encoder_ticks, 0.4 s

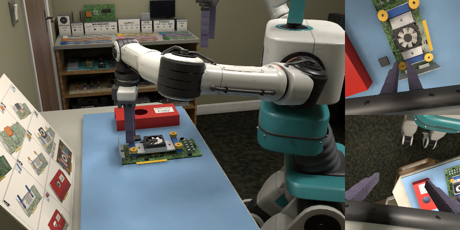R joints 145 38 -106 106 -44 98 -115, 338 -156 1126, 0 0 -100, 0 100 0, 128. L joints 104 40 -102 93 -80 86 -113, 497 204 904, 1 0 -100, -27 96 0, 20. Torso joints 297. Base. Camera 137 1061 1393, 24 -88 -41, -97 -26 0
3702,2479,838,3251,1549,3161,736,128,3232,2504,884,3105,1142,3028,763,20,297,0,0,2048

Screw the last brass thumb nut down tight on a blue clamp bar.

3703,2479,838,3251,1549,3162,736,128,3232,2504,885,3104,1145,3033,754,32,297,0,0,2048
